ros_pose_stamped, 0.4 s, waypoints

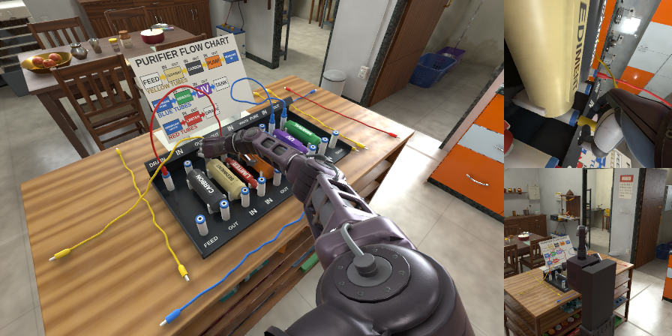R 666 -323 98, 88 -7 -46, 11 99 5, 3, tips 13 28 90, 15 49 92, 5 38 52, -8 36 47, -19 35 42. Base. Head -41 46. Camera 110 -54 616, 53 -45 -72, -65 -76 0
pose: {position: {x: 0.6660, y: -0.3229, z: 0.0982}, orientation: {x: 0.059, y: 0.853, z: -0.007, w: 0.518}}
gripper: {position: 0.0028}
thumb: {thumb_x: 0.0132, thumb_y: 0.0277, thumb_z: 0.0903}
index: {index_x: 0.0153, index_y: 0.0487, index_z: 0.0915}
middle: {middle_x: 0.0054, middle_y: 0.0377, middle_z: 0.0525}
ring: {ring_x: -0.0082, ring_y: 0.0359, ring_z: 0.0471}
little: {little_x: -0.0186, little_y: 0.0349, little_z: 0.0424}
base: {forward: 0.0000, left: 0.0000, turn_left: 0.000}
head: {pan: -0.710, tilt: 0.798}

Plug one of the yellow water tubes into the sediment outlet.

pose: {position: {x: 0.6656, y: -0.3250, z: 0.0868}, orientation: {x: 0.059, y: 0.855, z: -0.008, w: 0.515}}
gripper: {position: 0.0000}
thumb: {thumb_x: 0.0174, thumb_y: 0.0460, thumb_z: 0.0800}
index: {index_x: 0.0195, index_y: 0.0299, index_z: 0.0774}
middle: {middle_x: 0.0054, middle_y: 0.0372, middle_z: 0.0531}
ring: {ring_x: -0.0083, ring_y: 0.0356, ring_z: 0.0474}
little: {little_x: -0.0181, little_y: 0.0350, little_z: 0.0432}
base: {forward: 0.0000, left: -0.0001, turn_left: 0.000}
